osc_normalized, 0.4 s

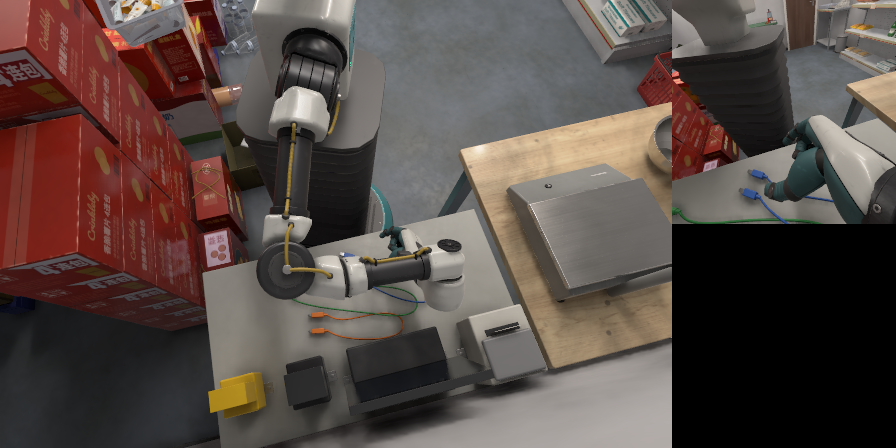R 193 -364 971, -67 4 -74, 16 98 -9, 44, tips 15 5 125, 15 84 126, 6 43 75, -10 40 66, -22 39 60. Base. Camera 150 -656 1844, -8 36 -93, 99 15 -3

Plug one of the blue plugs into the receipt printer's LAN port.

[-0.121, -0.007, -0.285, 0.109, -0.034, 0.014, 0.57, 0.000, 0.084, -0.001, 0.000, -0.071, 0.000, 0.000, 0.000, 0.000, 0.000, 0.000, 0.000, 0.000, 0.000, 0.000, 0.000, 0.000, 0.000]
